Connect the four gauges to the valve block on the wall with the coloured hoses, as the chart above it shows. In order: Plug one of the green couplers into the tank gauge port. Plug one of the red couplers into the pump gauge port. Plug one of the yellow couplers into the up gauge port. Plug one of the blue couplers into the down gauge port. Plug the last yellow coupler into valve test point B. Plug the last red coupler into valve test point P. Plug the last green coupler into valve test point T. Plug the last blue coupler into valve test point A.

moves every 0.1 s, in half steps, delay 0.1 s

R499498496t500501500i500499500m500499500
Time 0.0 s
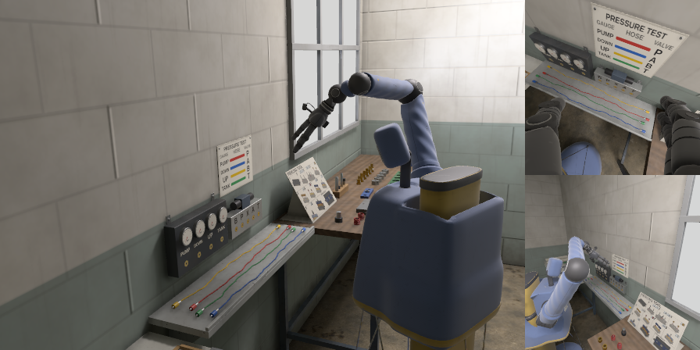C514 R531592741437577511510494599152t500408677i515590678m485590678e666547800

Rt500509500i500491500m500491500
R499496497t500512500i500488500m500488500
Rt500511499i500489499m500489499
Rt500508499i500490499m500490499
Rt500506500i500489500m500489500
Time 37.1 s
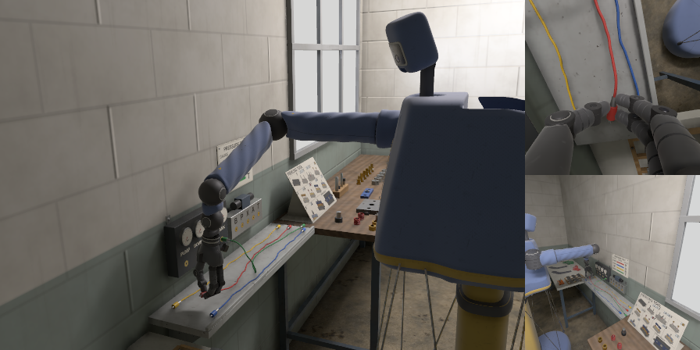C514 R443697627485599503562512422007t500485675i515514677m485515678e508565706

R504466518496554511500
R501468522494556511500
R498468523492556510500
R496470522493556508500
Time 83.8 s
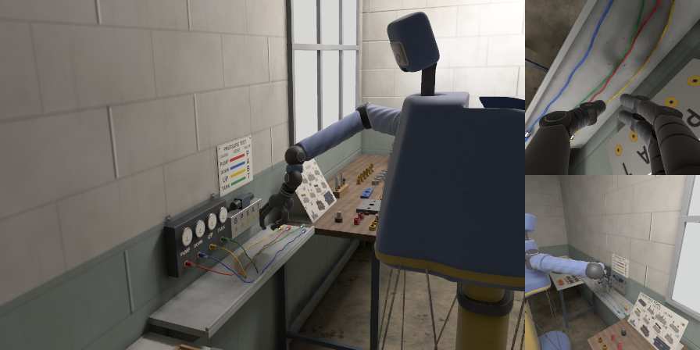C514 R502687756465590526406466490021t500477676i515521678m485521678e619569787

R549520613470544477500
R545520612472542477500e512498502
R543522613474538478500e500498500
R536522615476532479500e485506499
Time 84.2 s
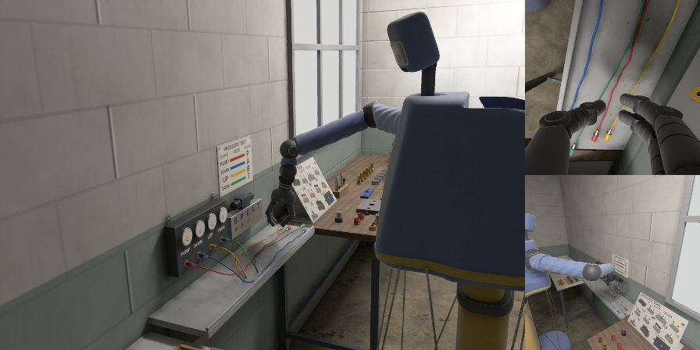C514 R513693781487598512405484525021t500477676i515521678m485521678e623569787

R525526609480524480500e465510496
R499532587484516484500
R476534562491510490500
R468528537498504495500
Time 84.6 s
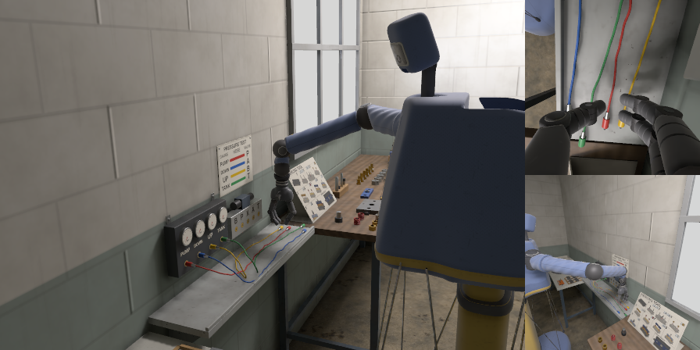C514 R514700800499600499408499539021t500477676i515521678m485521678e613572786

R472518520
R483506505
R494500498502500501500
hold
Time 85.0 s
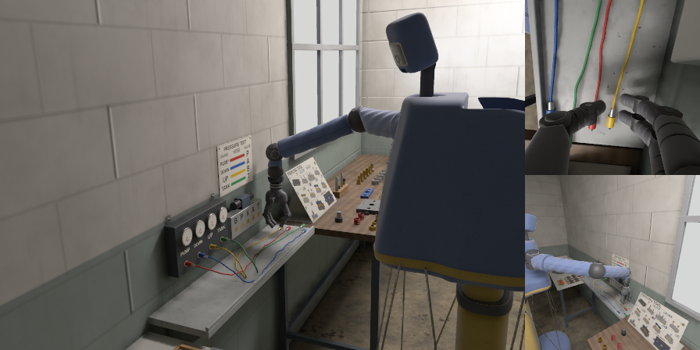C514 R510703804500600500408500540021t500477676i515521678m485521678e608573785

hold
hold
hold
R499494497
hold
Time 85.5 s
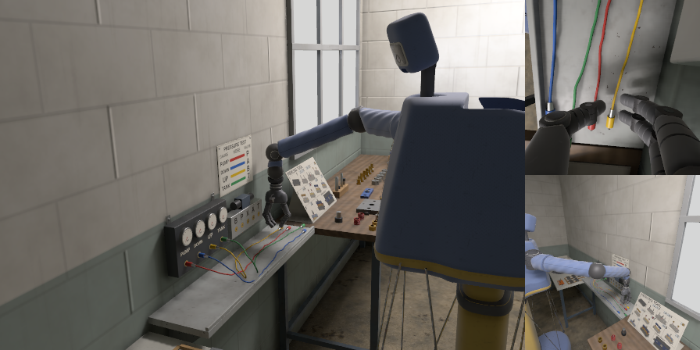C514 R509703803500600500408500540021t500477676i515521678m485521678e607573785

hold
hold
R499512496
R497524497
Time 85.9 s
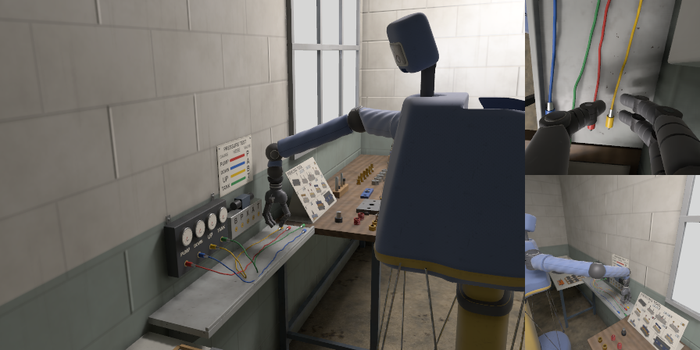C514 R509703804500600500408500540021t500477676i515521678m485521678e607574785

R501520504
R507510515
R514506520
R516506521
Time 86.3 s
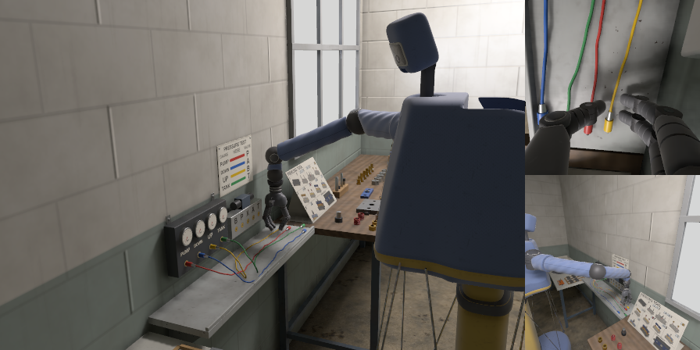C514 R510708806500600500408500540021t500477676i515521678m485521678e607576785

R516504521e498504499
R514504520e496502499
R509504516
R507504511t500504500i500495500m500495500
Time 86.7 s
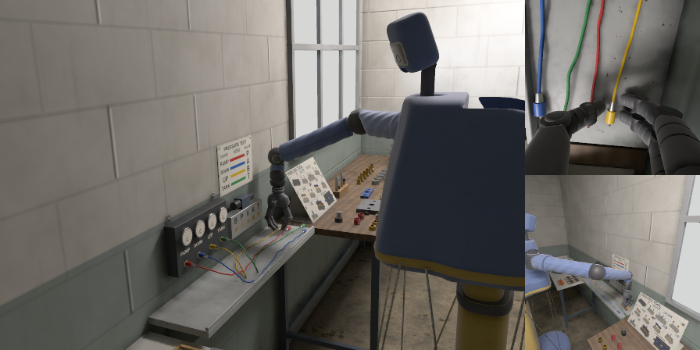C514 R513710811500600500408500540021t500477676i515521678m485521678e608576785

R504500506t500505500
R504502499i500495500m500495500
R503502497t500504500i500495500m500495500
Rt500501500i500495500m500498500
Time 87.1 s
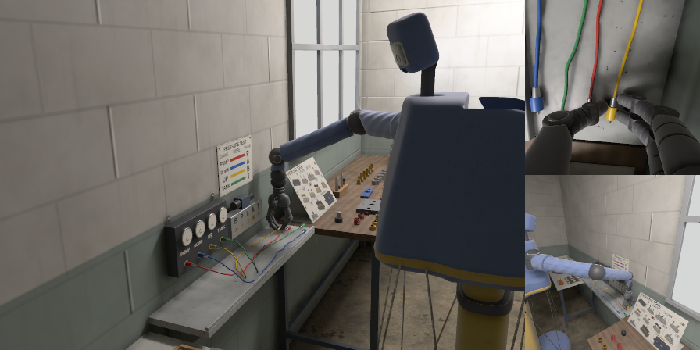C514 R513710812500600500408500539012t500482676i515516678m485516678e608576785

Ri500499500
Rt500513495i500491496m500490496
Rt500526487i500482491m500480491
Rt500533481i500475487m500474487
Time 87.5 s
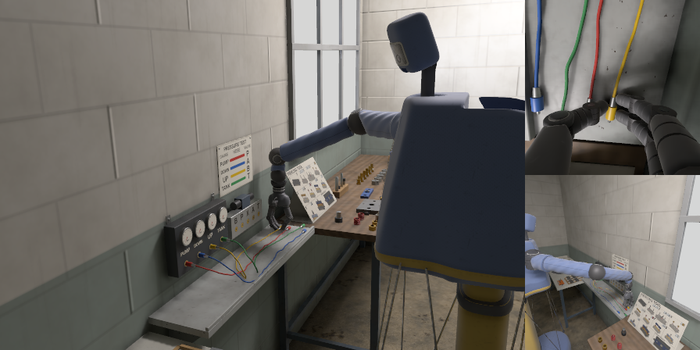C514 R513710812500600500408500539009t500483676i515514678m485515678e608576785

Rt500532482i500474487m500473487
Ri500475488
hold
hold
R513486488
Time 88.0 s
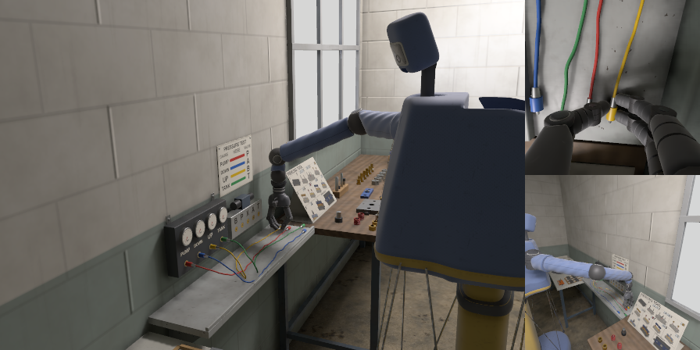C514 R513710812500600500408500539007t500485675i515513677m485514677e608576785

R522470474502498501500
R524456456510494508500
R520450439519486513500
R506454428527476518500
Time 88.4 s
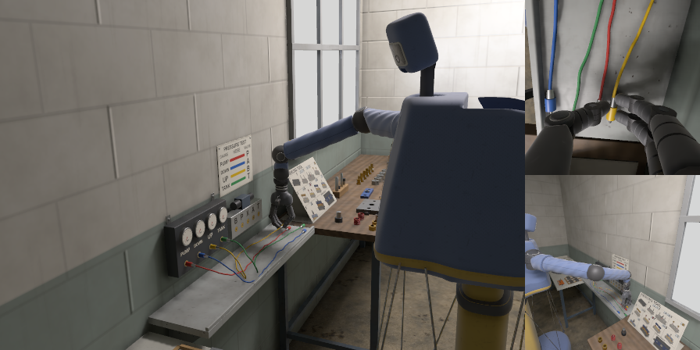C514 R517704806496600505407494536007t500485675i515513677m485514678e621573787

R489464422533468520500e554488504
R479472422536464519500
R476476426534462516500
R477480428535460515500
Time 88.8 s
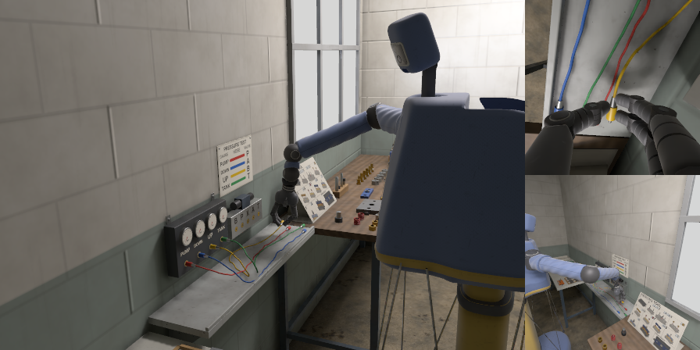C514 R514697790478594526404475509007t500485675i515513677m485514678e630571788

R477480428535460515500
R474480425534460512500e503506499
R469480419533458508500e489506500
R463478413529454497500e467500497
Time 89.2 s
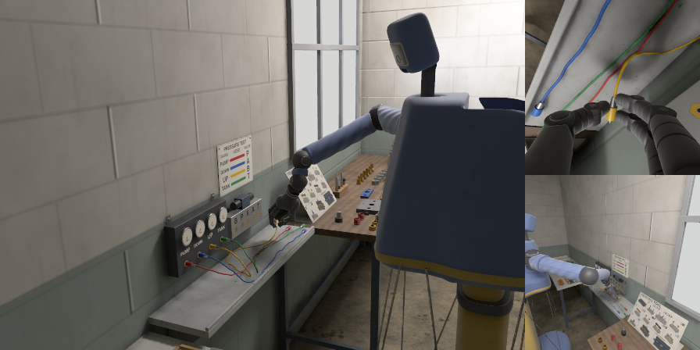C514 R508693775460582540409469473007t500485675i515513677m485514678e629572788

R460478409522452487500e450496497
R455474412510452478500e436480494
R459478419502454471500e427468491
R462478427495458466500
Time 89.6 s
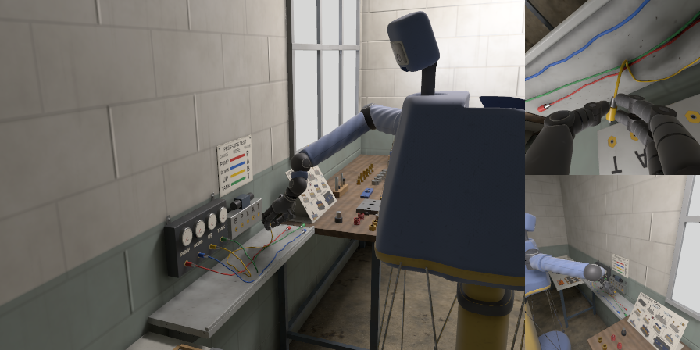C514 R499688757455582535422484439007t500485675i515513677m485514678e615568786

R463476432493460461500
R462476433491460461500
R460476433488460462500
R456478431486462463500e398466466
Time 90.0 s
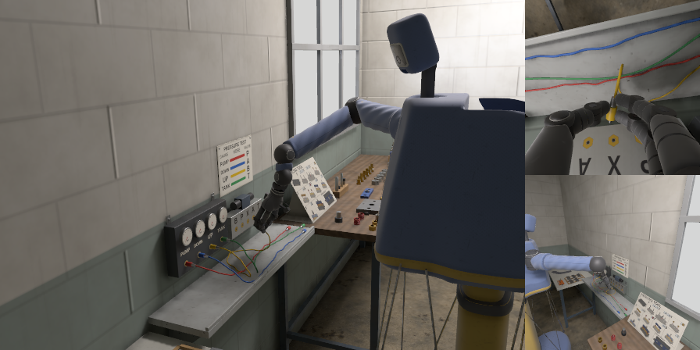C514 R491685742470594519443498418007t500485675i515513677m485514678e596561782

R453476430484466462500
R450478438486476467500
R447480452488484474500
R453486477491492484500
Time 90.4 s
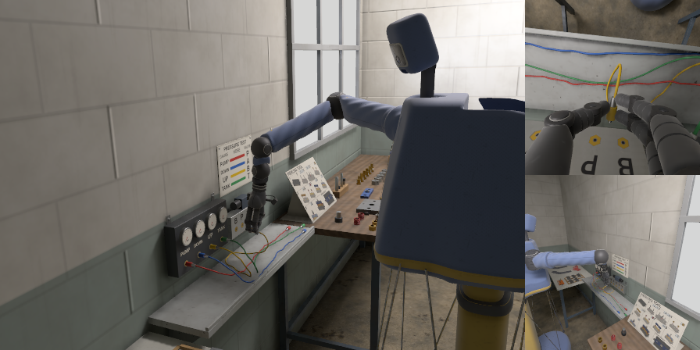C514 R481681728491600505463501407007t500485675i515513677m485514678e573555772

R464492500494498492500
R483496507
hold
hold
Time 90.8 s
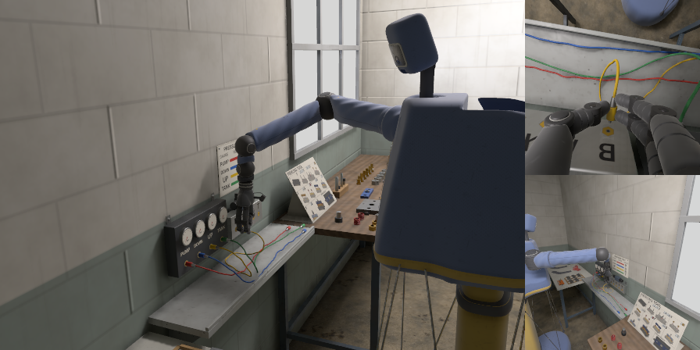C514 R475680728497600501465500406007t500485675i515513677m485514678e568555770

hold
R489498502502500501500
R480498508
R483496507
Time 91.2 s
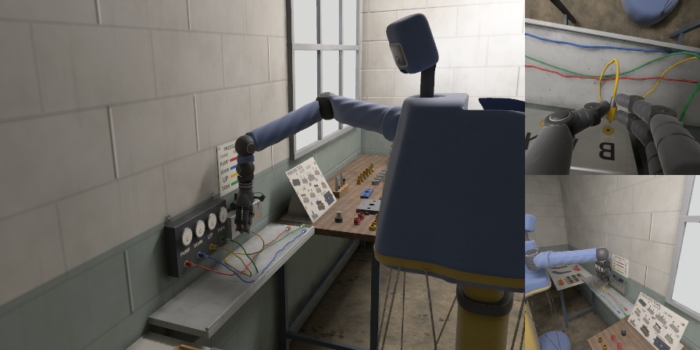C514 R473680728497600502465500406007t500485675i515513677m485514678e567556769

R488496504
R493496502e489496494
R493496502e489496494
R491496501e489500494
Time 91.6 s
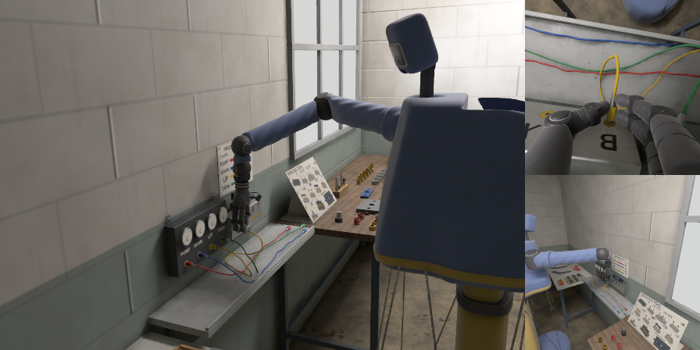C514 R471680730497600502465501406007t500485675i515513677m485515678e565554768

R489498502e494510498
R486496504e494510498
R485496505e489506494
R483496505
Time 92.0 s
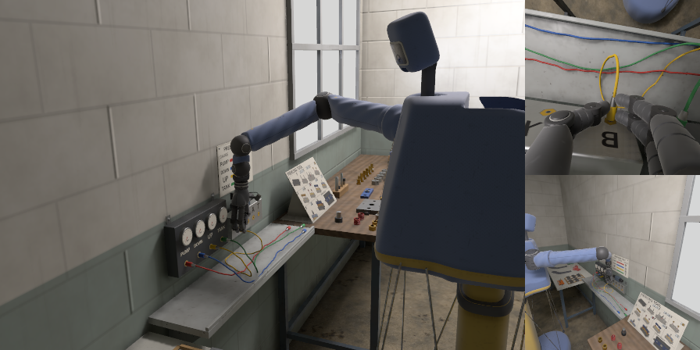C514 R470680730497600502465500406007t500485675i515513677m485515678e565555768

R481496506
R481496506
hold
hold
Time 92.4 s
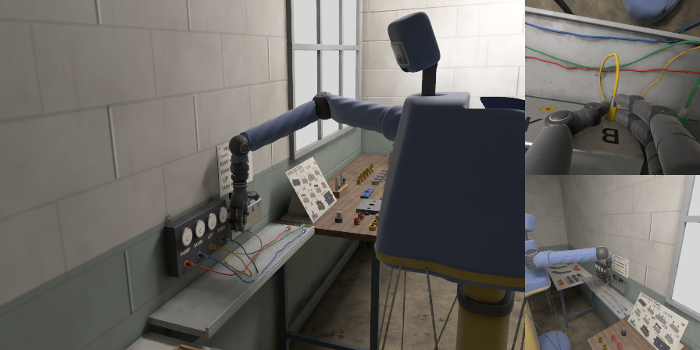C514 R469680731498600501465501406007t500485675i515513677m485515678e563555767

R494496500
R499496497
R501498496
R504496495
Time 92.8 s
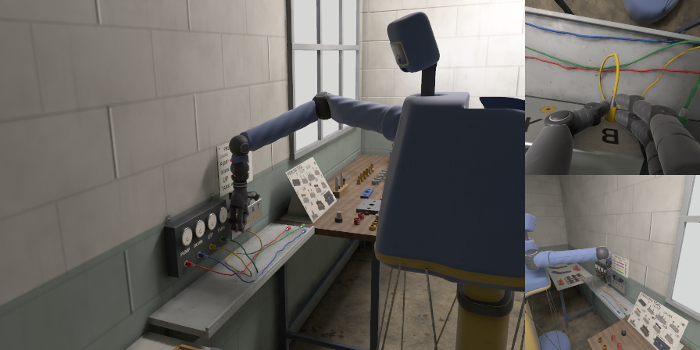C514 R469680731497600502465501406007t500485675i515513677m485514678e564555767

R505496493
hold
hold
hold
hold
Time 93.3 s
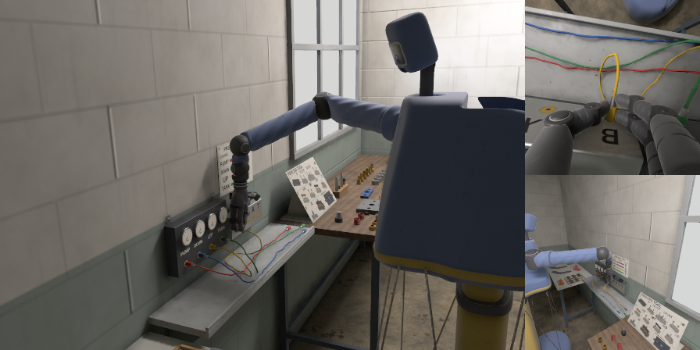C514 R469680731497600502465501406007t500485675i515513677m485514678e565555768

Rt500528485i500478489m500477489
R501496496t500515493i500489495m500488495
Rt500499499i500503499m500501499
R504492495t500493501i500507500m500506500
R511476493t500493501i500508501m500506500
R519462494502500501500t500494502m500505501
R537456509504504508500t500498501i500502501
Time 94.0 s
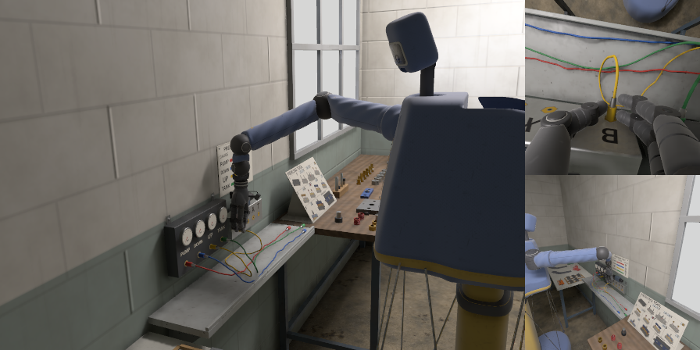C514 R470677730496600502465501406020t500478676i515520678m485520678e567553769

R553460531507510515500m500501500e583486540
R562480552514520526500t500501500e608498549
R559500561517528536500m500499500e615518547
R554512564516536538500e616536545
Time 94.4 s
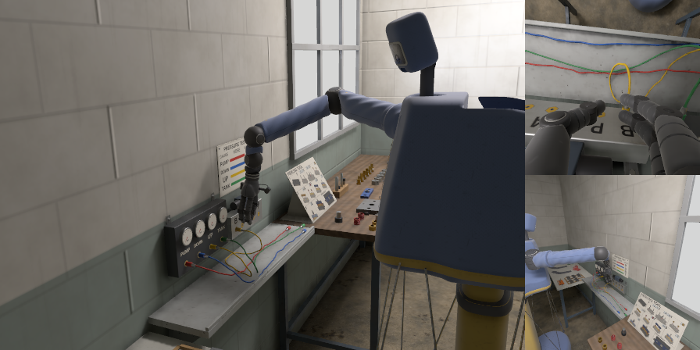C514 R481671739482598511455502411022t500477677i515521678m485521678e589552779

R547516559514538539500e608538536
R542518555511540540500
R546522555509540539500
R548520562508542537500
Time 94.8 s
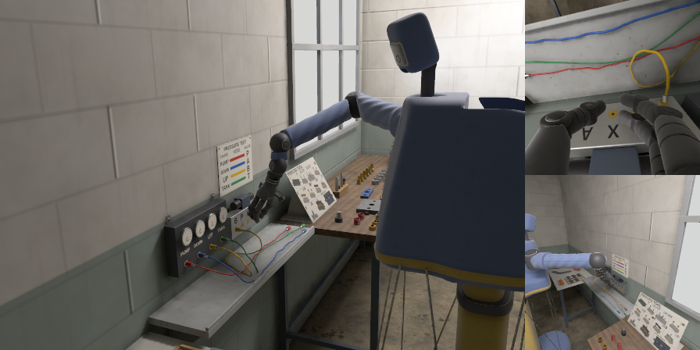C514 R490675752461588528432492427021t500478677i515521678m485521678e610560785

R551524567502544535500e592544516
R550526573493546527500e585536511
R553528578483548517500e576524506
R549524577473546505500e554510502
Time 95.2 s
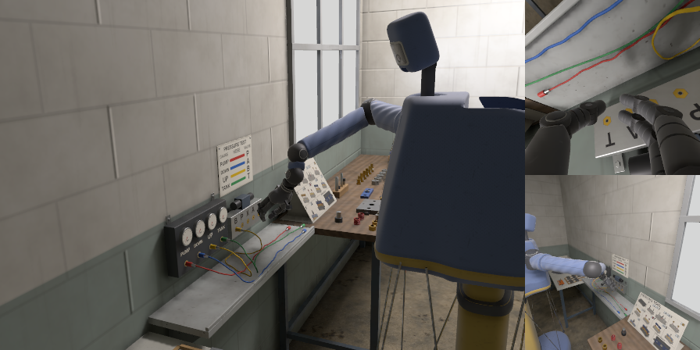C514 R501681768455579541415475455021t500478677i515521678m485520678e627568788

R545522571467544497500
R540522565465542492500
R537516564464542487500
R537518562463542485500
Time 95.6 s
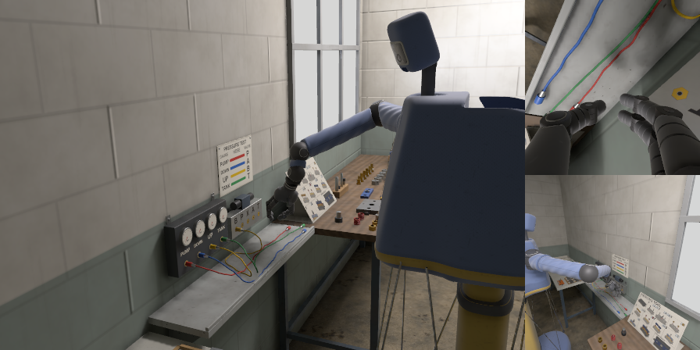C514 R510687784469589532405470492021t500478677i515521678m485520678e632568788

R536520561466542484500e482500498
R536524566466540482500e473502499
R535526568467536480500e464508500
R531532562473528482500e456512497
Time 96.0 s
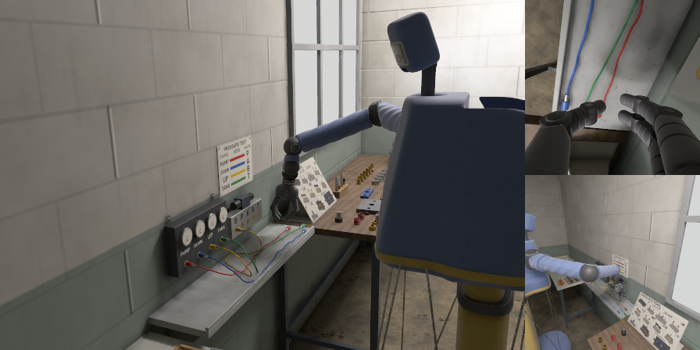C514 R519693798489598514405485527021t500478677i515521678m485520678e628568788

R524538551478518484500e448516496
R512538532487508489500
R500532513496504494500
R496518501
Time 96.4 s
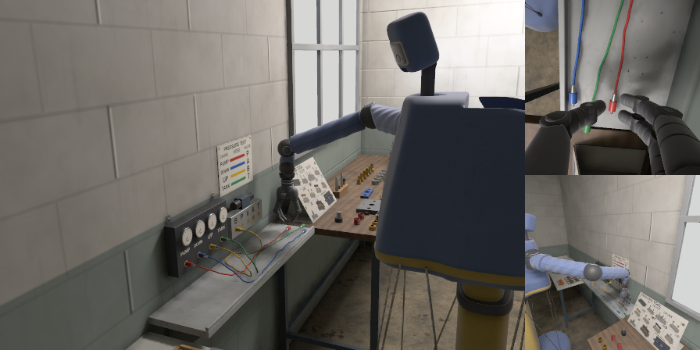C514 R523701808500600500408500539021t500478677i515521678m485520678e620571787

hold
hold
hold
R492496480
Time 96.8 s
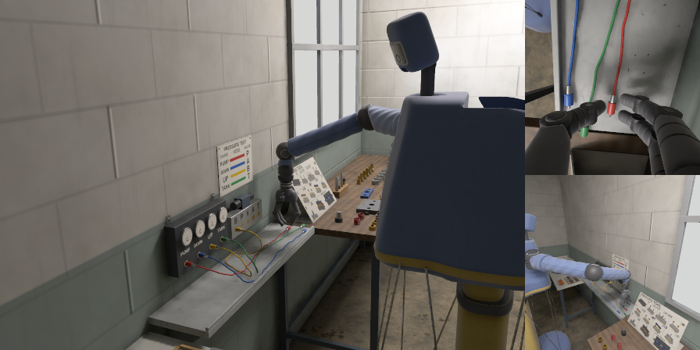C514 R522703808500600500408500540021t500478677i515521678m485520678e619572787

R480498465
R477508462499500502500
R484518469
R500518489
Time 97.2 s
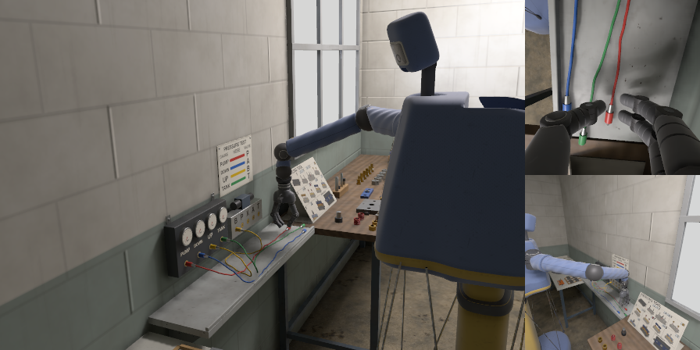C514 R518704802500600500408500540021t500478677i515521678m485520678e616573786

R508514507
R512508519
R513506522500500500500e494502500
R515506522
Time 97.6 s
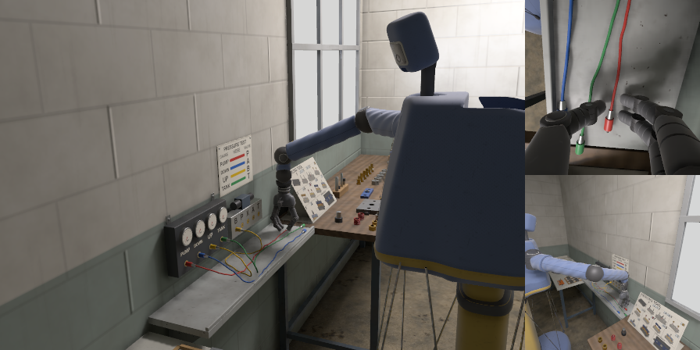C514 R519708804500600500408500540021t500478677i515521678m485520678e616575786

R513504522
R513504517
R509504512t500505500i500495500m500496500
R505502504m500495500
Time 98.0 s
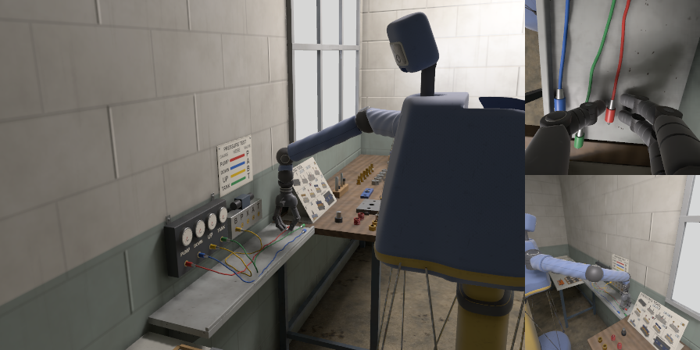C514 R522710809500600500408500540021t500478677i515521678m485520678e617575787

Rt500505500i500494500m500495500
R501502498t500505500i500494500m500495500
Rt500501500i500494500m500499500
Rt500507497i500495498m500495498
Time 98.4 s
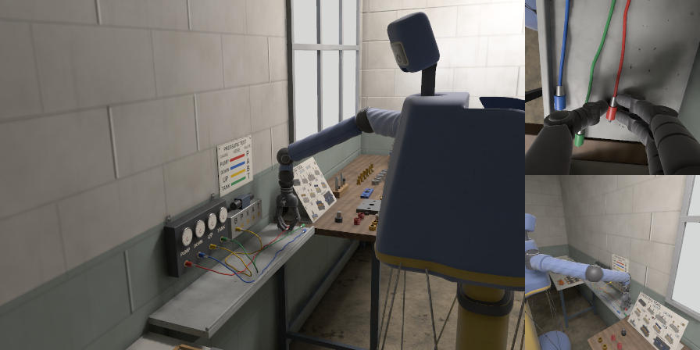C514 R523710809500600500408500540011t500482677i515515679m485516679e617575787

Rt500520491i500486494m500485494
Rt500531483i500478488m500476488
Rt500534481i500474487m500473487
hold
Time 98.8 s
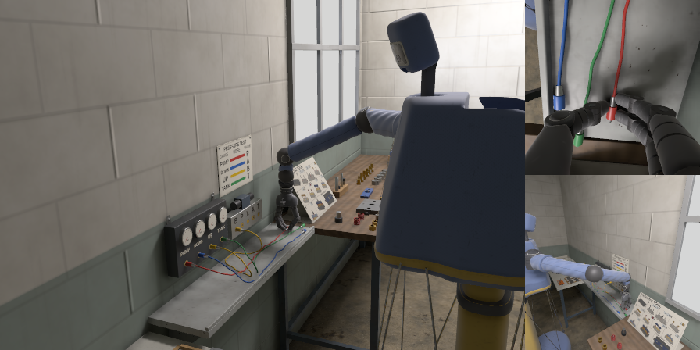C514 R522710810500600500408500540007t500484676i515513678m485515678e617575787

hold
Rt500532482
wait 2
R499482491
R495464483502498501500
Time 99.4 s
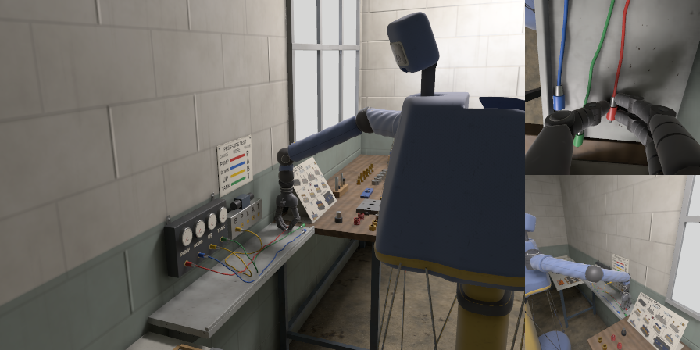C514 R522709809500600500408500540007t500484676i515513678m485515678e618574787

R489450466512492508500
R482448449522486514500
R481454440529476519500e545486503
R475466438531468520500e541492504
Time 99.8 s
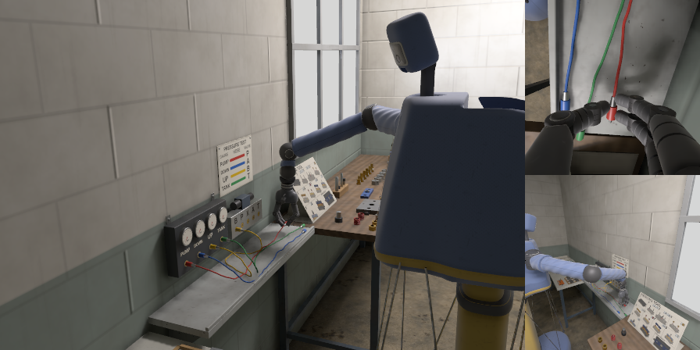C514 R518699801490599513405486529007t500484676i515513678m485515678e626571788

R478476437534464518500e535498502
R477480439534462516500e528502504
R476480441537462515500e521504501
R477482439538462513500
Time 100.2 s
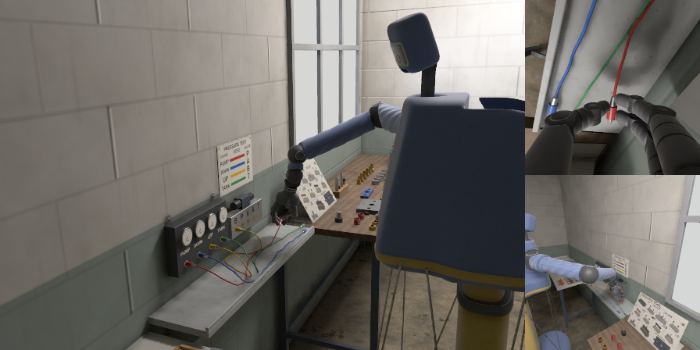C514 R513695788471590533404471496007t500484676i515513678m485515678e632570788

R477480434536462511500
R476480430534460506500
R471478426529456497500
R466478422522452487500e461486501
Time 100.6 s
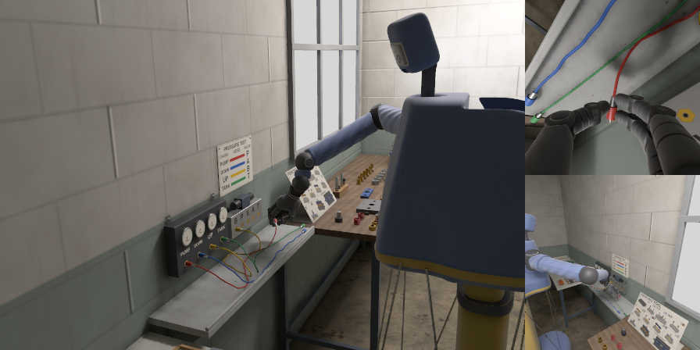C514 R508691776458580543411471465007t500484676i515513678m485515678e632572788

R465476424511454476500
R465476430501458468500
R468478435494458464500
R468478442490460462500
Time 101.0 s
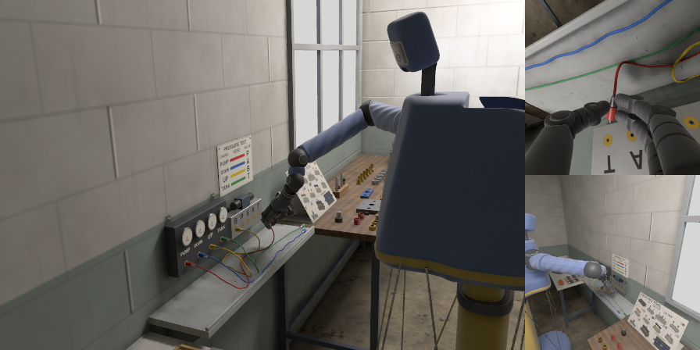C514 R500687759461587531427492432007t500484676i515513678m485515678e616565786

R469476442488462462500e421464485
R468476442487462464500e414462480
R466478441485462465500e413468477
R461478442483466464500e403472470
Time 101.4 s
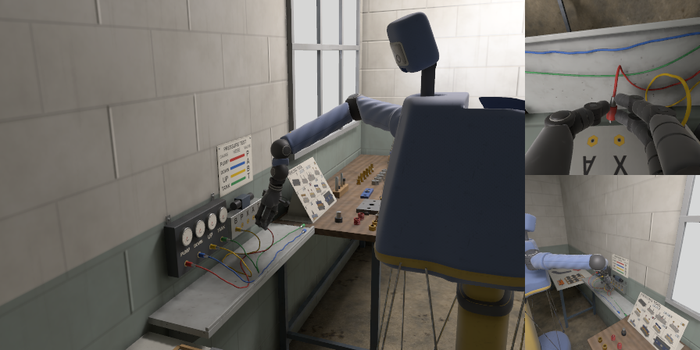C514 R494684748475596516446501416007t500484676i515513678m485515678e603559784

R455478448484476469500
R451482459486484474500
R455486482489492483500
R468494501494498492500
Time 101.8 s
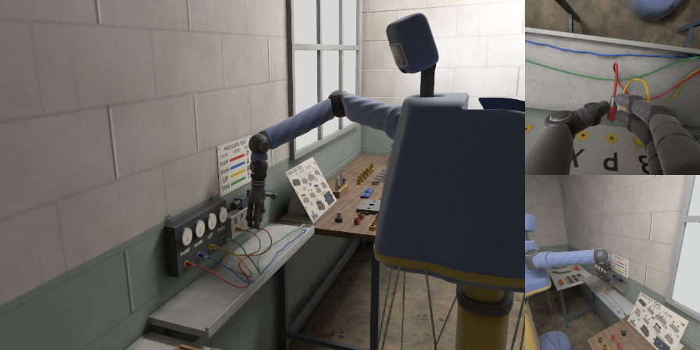C514 R484680739494600503462501407007t500484676i515513678m485515678e583554777

R485496507
hold
R501496496500500500500
hold
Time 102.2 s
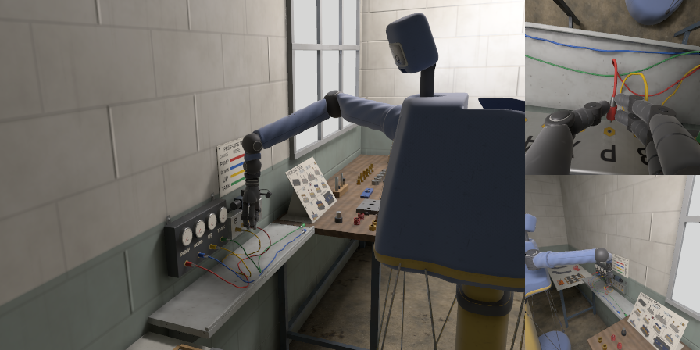C514 R481680740497600501462500407007t500484676i515513678m485515678e578554774

R497498497
R486498504
R478496509
R480494508
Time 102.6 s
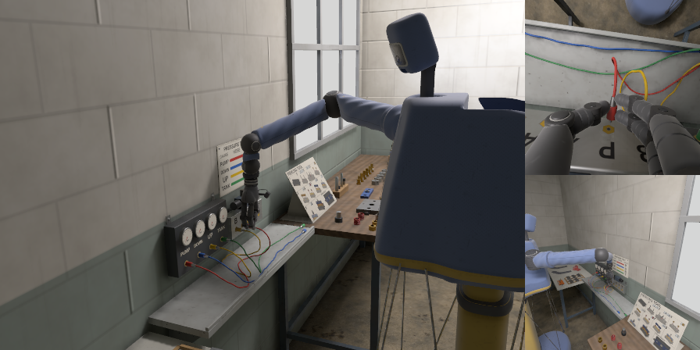C514 R478680741497600501462500407007t500484676i515513678m485515678e576554773

R488496504
R492496504
R493496502
R491496501
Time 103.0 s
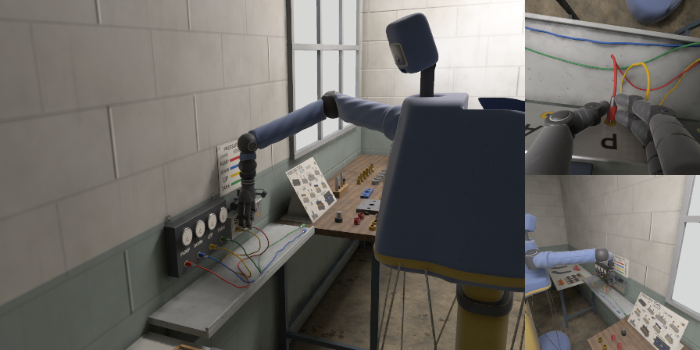C514 R476680742497600501462500407007t500484676i515513678m485515678e574555773

R489496502
R486496504
R483496505e486496493
R481496506502500501500
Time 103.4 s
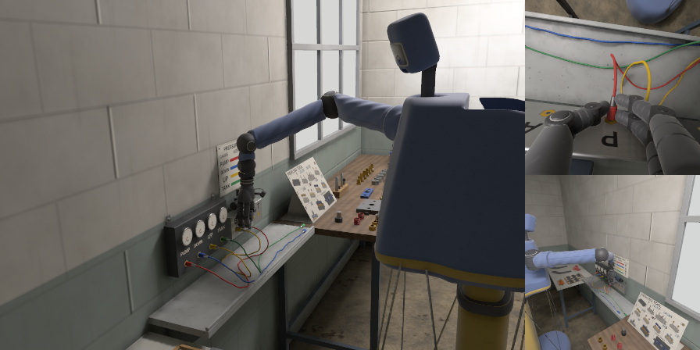C514 R475680743498600501463500407007t500485676i515513678m485515678e573554772

R481494506
R486496504
hold
hold
R492496499
